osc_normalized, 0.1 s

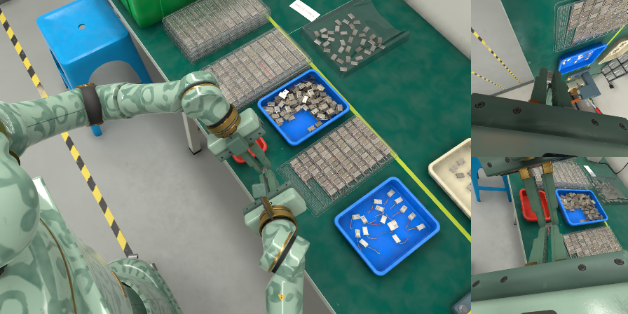R 519 7 134, 43 74 -51, 85 -14 50, 7. L 529 40 128, 29 -64 -71, 86 -16 49, 10. Camera 285 -210 915, 24 34 -91, 83 -55 1

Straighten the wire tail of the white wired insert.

[0.006, 0.007, -0.003, 0.000, 0.000, 0.000, 0.85, 0.000, 0.000, 0.000, 0.000, 0.000, 0.000, 1.00]
